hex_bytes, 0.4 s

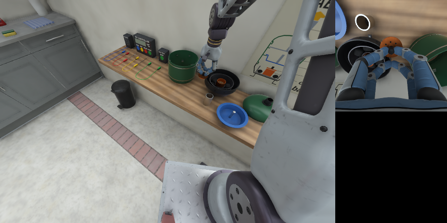R 211 398 550, 4 100 7, -83 -1 56, 8, tips 19 -11 146, 18 13 146, -18 6 145, -18 -5 145. Camera 559, 0 82 57, 100 0 0

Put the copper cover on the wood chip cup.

50849B7E68077FA851FFF800800800800800800800800800800800800
